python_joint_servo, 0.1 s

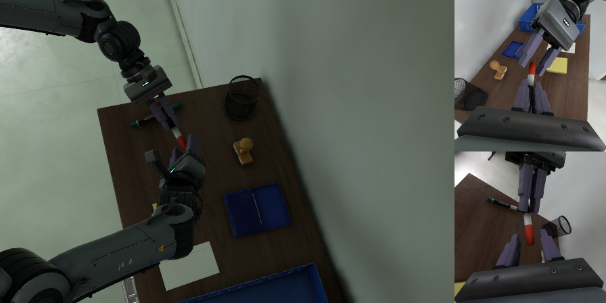R joints 26 17 -48 47 -37 14 130, 510 -40 114, 32 80 -52, 68 18 71, 42. L joints 8 -5 7 60 -53 -31 134, 488 24 130, 36 -72 -59, -93 -25 -26, 13. Torso joints 712. Camera 354 -448 1106, 22 35 -91, 95 -28 13
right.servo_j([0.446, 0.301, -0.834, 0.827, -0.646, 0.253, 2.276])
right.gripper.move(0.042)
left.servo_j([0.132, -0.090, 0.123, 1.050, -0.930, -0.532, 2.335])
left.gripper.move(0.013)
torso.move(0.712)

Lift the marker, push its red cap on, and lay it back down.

right.servo_j([0.436, 0.322, -0.824, 0.857, -0.654, 0.247, 2.280])
left.servo_j([0.132, -0.091, 0.122, 1.050, -0.929, -0.532, 2.334])
left.gripper.move(0.000)
